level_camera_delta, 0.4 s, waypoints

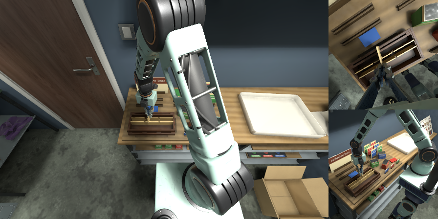R -90 651 418, 1 100 -6, 97 -2 -26, 3. Base. Head 0 55. Camera 1581, 0 82 57, 100 0 0

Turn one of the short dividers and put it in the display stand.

R463514470498470503498 B500500500
